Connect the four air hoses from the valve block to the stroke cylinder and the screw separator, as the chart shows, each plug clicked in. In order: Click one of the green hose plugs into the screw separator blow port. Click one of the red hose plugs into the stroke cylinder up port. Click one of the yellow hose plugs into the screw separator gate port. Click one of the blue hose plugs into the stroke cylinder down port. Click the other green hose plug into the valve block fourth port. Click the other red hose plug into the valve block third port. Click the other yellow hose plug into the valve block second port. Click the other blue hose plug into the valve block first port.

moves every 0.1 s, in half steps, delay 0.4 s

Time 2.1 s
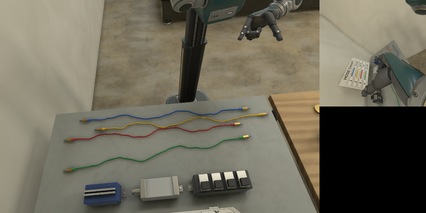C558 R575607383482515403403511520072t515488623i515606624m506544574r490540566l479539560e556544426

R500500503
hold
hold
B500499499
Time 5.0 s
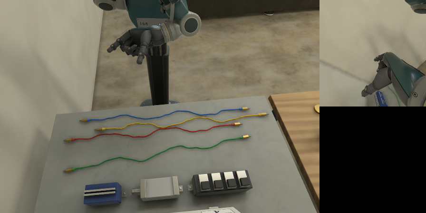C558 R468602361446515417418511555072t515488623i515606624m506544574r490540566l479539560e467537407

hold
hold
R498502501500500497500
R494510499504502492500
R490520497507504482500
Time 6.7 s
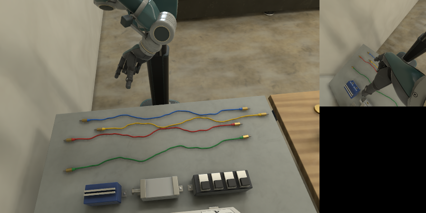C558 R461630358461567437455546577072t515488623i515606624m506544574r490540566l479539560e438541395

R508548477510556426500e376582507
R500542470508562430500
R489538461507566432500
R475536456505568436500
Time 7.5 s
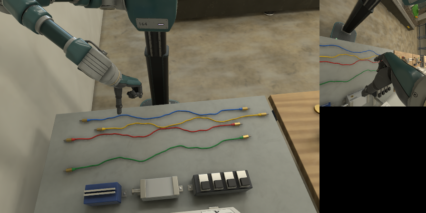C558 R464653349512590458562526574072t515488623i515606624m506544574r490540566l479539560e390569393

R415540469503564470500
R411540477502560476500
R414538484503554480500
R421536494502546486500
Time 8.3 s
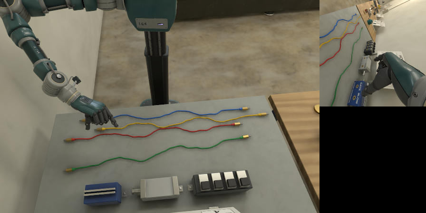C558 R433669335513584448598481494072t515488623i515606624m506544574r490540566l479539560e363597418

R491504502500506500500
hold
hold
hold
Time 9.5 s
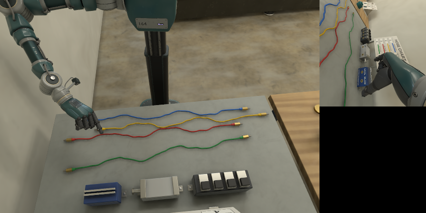C558 R421674335507584447593476473072t515488623i515606624m506544574r490540566l479539560e360602428

hold
R502498499
R500498487496504501500
R497496470491510502500
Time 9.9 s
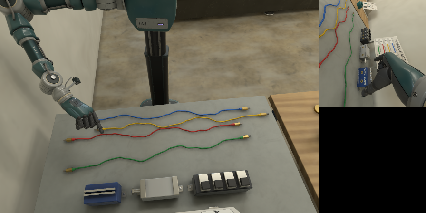C558 R421674335507584447593476473072t515488623i515606624m506544574r490540566l479539560e360601428

R494496448487518502500
R488498427481524504500
R485500412476532505500
R476506403475540506500
R469512404477546509500e523544451
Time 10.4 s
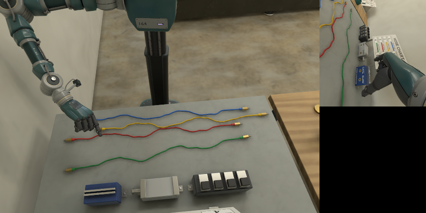C558 R420674331504582443592475470072t515488623i515606624m506544574r490540566l479539560e360602426

R460524412483552510500e526566454
R452540428488558511500e530572456
R448552446494562512500e534572458
R449566471502562513500e537576463
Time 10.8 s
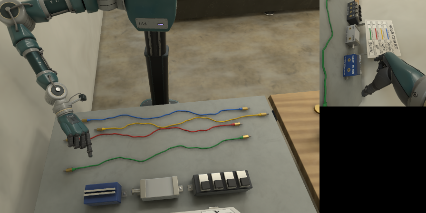C558 R414675309483571432582472450072t515488623i515606624m506544574r490540566l479539560e365607414

R450580497511560514500e537578473
R454586519518556514500e537576480
R463584535521550512500e537570485
R472576543523542511500e531558492
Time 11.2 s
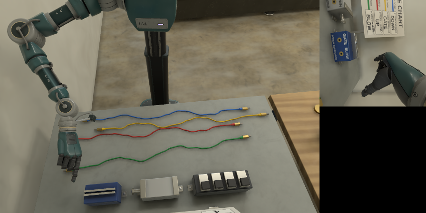C558 R403683298455567441561475425072t515488623i515606624m506544574r490540566l479539560e369617407

R480564544520532507500e525546494
R489544536516522505500e518532497
R497522522510514503500e512520499
hold
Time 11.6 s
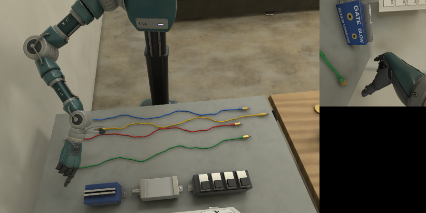C558 R393700302433568470531489406072t515488623i515606624m506544574r490540566l479539560e377632403

R502500503
hold
hold
R504504502t500501500i500499500
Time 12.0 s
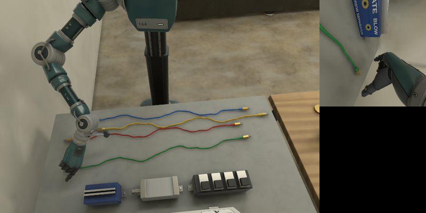C558 R391708309428568487517500402072t515488623i515606624m506544574r490540566l479539560e380639402

R504510502t500506502i500494502
R502514503t500511501i500489501
R502514503t500515501i500485501
R502514503i500489500
R504514502t500510500i500490500
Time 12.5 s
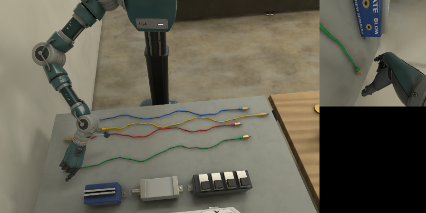C558 R391709309428568487517500402070t515489623i515604624m506544574r490540566l479539560e381639402

R504514502500498500500t500511500i500488500
R504514502t500512500i500489500
R502514503t500510500i500489500
R502514503t500509500i500488500
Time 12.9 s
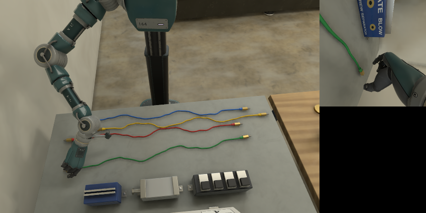C558 R391712309428568487517500401047t515504625i515588626m506544574r490540566l479539560e382641402

R504514502t500509500i500488500
R504514502t500510500i500494500
R502514503t500504499i500494499
R502516503501500502500t501518495i502480494m500500498r500500498l500500498
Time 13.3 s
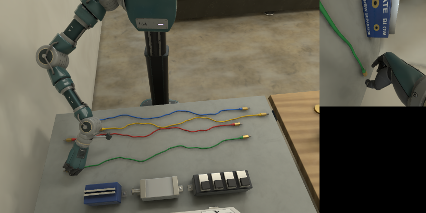C558 R391715309428568487518500402026t515517625i515574626m506544574r490540566l479539560e383643402

R504518502t500503500i500499500m501500500r499500500l501500500
R504522502t501510497i502492497m500500499r500500499l500500499
R502520503t499494502i498511503m500500501r500500501l500500501
R500516503i498510502
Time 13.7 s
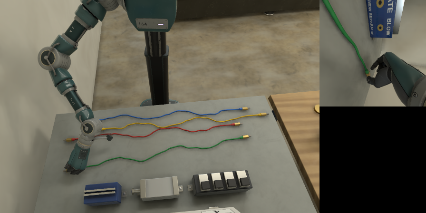C558 R391718309428568487518500402011t515527624i516563625m506544574r490540566l479539560e384644402

Rt500494502i498511502
Ri498511502
R500508500i498511502
Ri498511502
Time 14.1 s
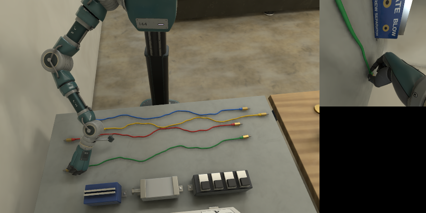C558 R392722309427567487518500402005t515531624i516558624m506544574r490540566l478539559e386647401

hold
R501508502t501505500i500501501
Rt501506500i500499501
Rt501506500i500498501
Rt501506500i500497501
Rt501506500i501496501
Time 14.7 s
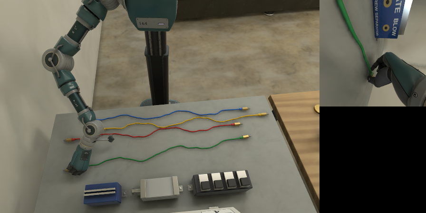C558 R392722309427567487518500402008t514529624i515562625m506544574r490540566l478539560e386647401

Rt501502499i500499500
Rt501507497i501494497m500500499r500500499l500500499
Rt502513495i502489495m500500497r500500497l501500497
Rt502515495i503486495
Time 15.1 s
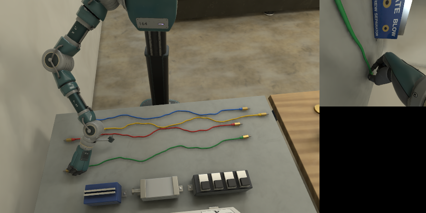C558 R392722309427567486518500402002t514535625i516559626m506544574r490540566l478539560e386647401

Rm500500497r500500497l501501497
Rt501513496m500500497r500500497
Rm500500497r500500497l500500498
Rm500500497r500500497l500500498
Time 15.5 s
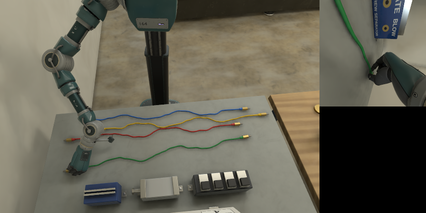C558 R392722309427567486518499402000t515537624i516558625m506544572r490540564l479539558e386647401

hold
Rm500500497r500501497l500501498
R500508507t502515495i503484494m500500497l500501498
R500498507t502518493i503480492m500500497l500501498
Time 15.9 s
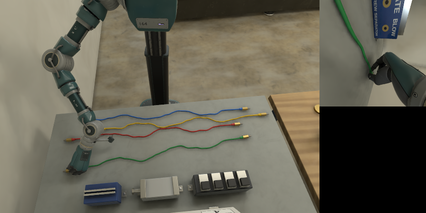C558 R392722309427567486518499402000t515537624i516559625m507544569r490540561l479540555e386647401

R502484506t502519492i503480491m500500497r500501499
R505472506502494499500i503478491m500501498l500501499e481478504
R509460506500486500500t502514495i503485494r499501499
R517450510500476500500t501508498i497490497r499501499
R526444511500470500500t506506499i493492497
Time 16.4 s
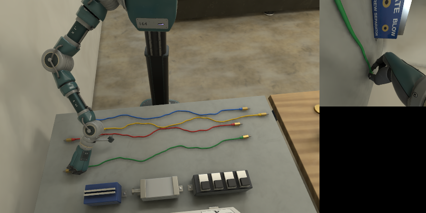C558 R392722309427567486518500402000t515538624i516559625m507544565r490541557l478541552e386647401

R531454512500464500500t509507498i498491496r500501499
R531474512500460500500t507509497i501492497
R528488511500460500500t502510497
R526492511500460500500t499508497i501495498
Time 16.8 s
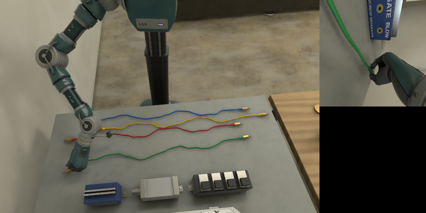C558 R393715310429568480527500404000t510538623i519557625m507545563r490542556l478542551e381642403

R526496511500460500500t497496502i499505502m500498512r500498510l501497509
R526496511500460500500t497499502i499501502e483480515
R530500513500460500500t498501501e485480513
R531498512499460498500t499505500i500496500
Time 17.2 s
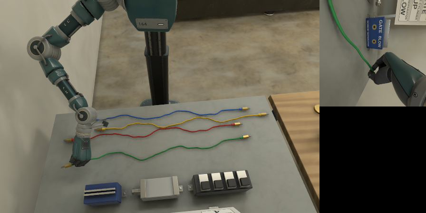C558 R399709311436568463551500414000t518542623i517552623m507545563r490543556l478542551e374637409

R532500513500460497500t500506499i501495499
R531498512500460500500t500506500i501494499
R530500510500460500500t500504499i500497499
R526502508500460500500t501511496i502488496m500500498r500500499l500500499
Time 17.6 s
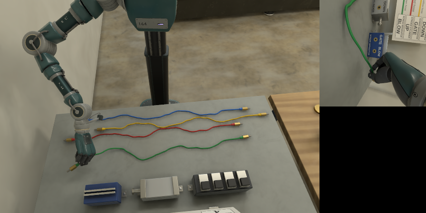C558 R405708313449567446573501432000t515540625i516555626m507543574r490541565l479539560e371633412

R524502505500460500500t502523492i504478491m500500497r500500497l500500497
R520502503500460500500t503530489i505475489m500500497l501500497
R517500503502462499500m500500497r500500497
R514500499500464500500m500500497r500500497l501501497
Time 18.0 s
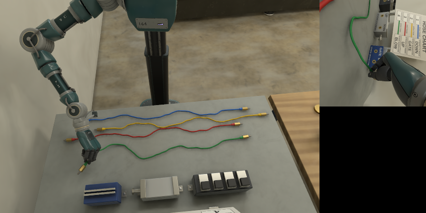C558 R412708314466568434589501454000t515540626i516555627m507543575r490541566l479539560e369631414

R519504496500470500500i505474488m500500497
R524510489500476500500m500500497r500500497l500500498
R526514478500480500500m500500497r500501497l500500498
R520516470500482500500m500500497l500500498
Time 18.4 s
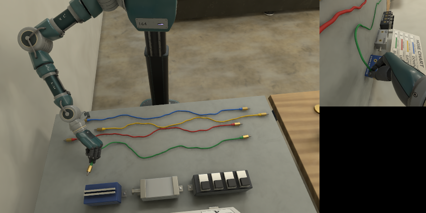C558 R416709314485568428598500481000t515542626i516553626m507543571r490541563l479539557e369628412

R513516468500484500500m500500497r500501498l500501498
R507514472500488500500r500501498
R505508484500492500500t502526489m500501498l500501499
Rr500501499l500501499
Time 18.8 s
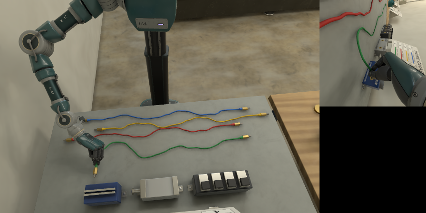C558 R420711312499568426600500499000t515542626i516554626m507543567r490541559l479540554e373629407

Rm500501499
Rm500501499
R501498502
hold
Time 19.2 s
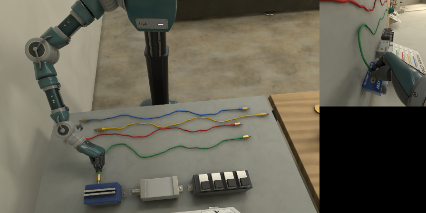C558 R422714306506568427600500508000t515542626i516554626m507544564r490542557l478541552e378633401

hold
R500500500
hold
hold
hold
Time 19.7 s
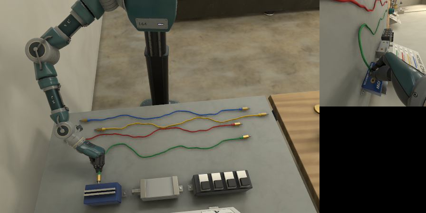C558 R422714306506568427600500508000t515542626i516553626m507545562r490543556l478542551e378633401

R502500513
R502506523
R499512528
R499516526
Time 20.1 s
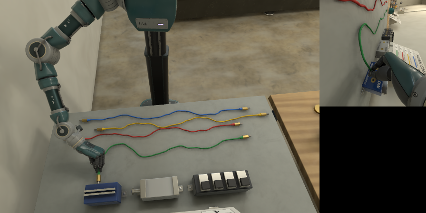C558 R422714306506568427600500508000t515542626i516553626m507545562r490543556l478542551e379633401

R500520520
R502522516
R503520510
R503518510
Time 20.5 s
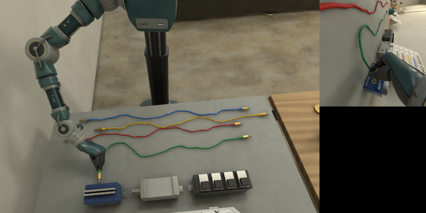C558 R422715309506568427600500508000t515542626i516553626m507545562r490543556l478542551e377633403

R503510508t501517494i503482493m500499503r500500502l500499501
R502504506t500500498i500498498m500498507r500498506l501498505
R501498502t500489499i498511500m500499506r500498505
Rt500487499i498511499m500499508r500498507l501499506
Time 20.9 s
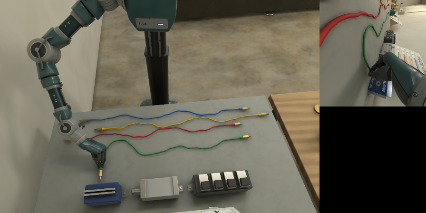C558 R421720312506568427600500508000t515542626i516553626m507545562r490543556l478542551e377636405

Rt500488499i499511499m500500506
Rt499493499i499504500m500500503r500500502l500500502
Rt499496499i500501500m499501501r500500501l500500501
Rt500499500
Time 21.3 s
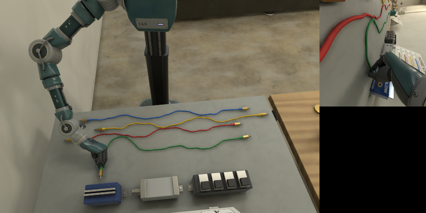C558 R421722313506568427600500508000t515540625i516555626m507543568r490541561l479540555e377637405

Rt500501500i500499500
Rt500503500
Rt500502500
hold
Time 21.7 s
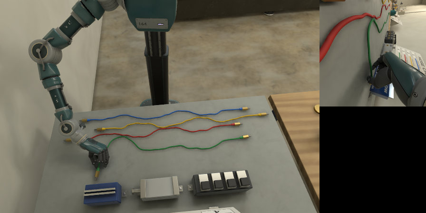C558 R421722312506568427600500508012t515527624i515565625m507543574r490540565l479539559e377637405

hold
R500498500500504500500
R500498497500508500500
R500498497500510500500
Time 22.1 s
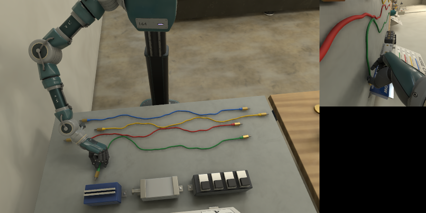C558 R421722312506568427600500508011t515528624i515565625m506544574r490540566l479539559e377637405

R500500497500508500500
R499500498500508500500
R499500498500510500500
R499498498500510500500
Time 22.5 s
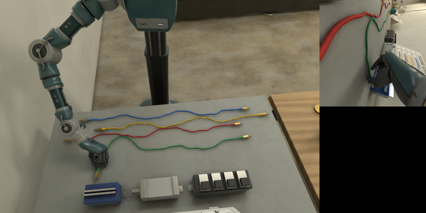C558 R421721312504568427600500506010t515529624i515564625m506544574r490540566l479539559e377638405

R500498497500510500500
R499498496500510500500
R500498497501508502500
R499498496501508502500
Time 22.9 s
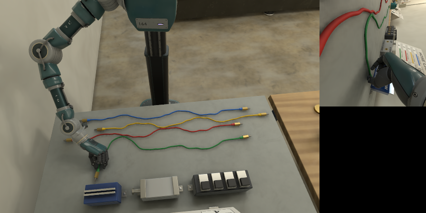C558 R420722311500568427600500500010t515529624i515564625m506544574r490540566l479539559e377638406

R501498494498510501500
R500500497498510501500
R502498499500508500500
R499498498500508500500i500498499
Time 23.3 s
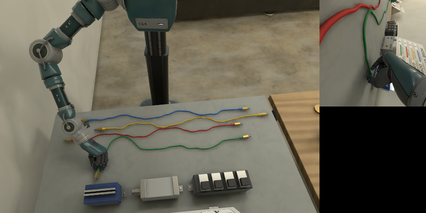C558 R420722310495568427600500493010t515529624i515564625m506544574r490540566l479539559e377638406

R500502497500508500500t501507499i501491498m500500499r500501499l500500499
R502506499t500501500i500500501m500500501r499500500l500500501
R501510502500502500500t500504499i500497499m501500500l501500500
R500510503t501510498i501493498m500500497r500500497l500500498
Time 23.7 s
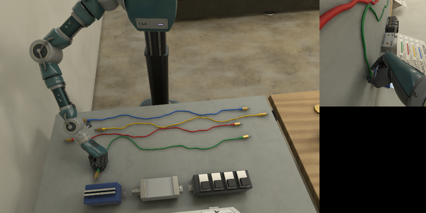C558 R419722309490568427599500487010t515529624i515564625m506544574r490540566l479539559e377639406

Rl501500497
Rt501504499i501495499m500500497
Rt500495501i499503501m500500497r500500497l501501498
Rm500500497r500501498l500501498
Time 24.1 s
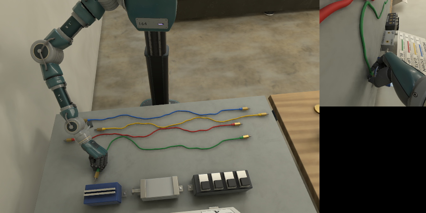C558 R419722308488568428599500483005t515532623i516559624m506544574r490540566l479539560e377640407

Rt501501500i500499500m500500499r500501500l499500500
Rt501507498i501494498r500501500l499500500
Rt502513496i502489496m500500498r500501498l500501498
Rm500500497
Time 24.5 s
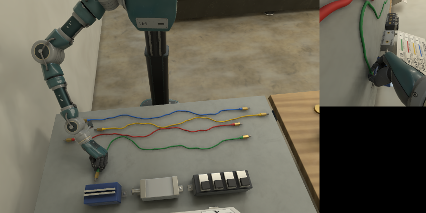C558 R419722308488568427599500483002t515534623i516558624m506544570r490540562l479539556e378640407

Rm500500497r500500497l501501498
Rt501509498m500500497r499501497l500501498
Rm500500497
Rl500500498
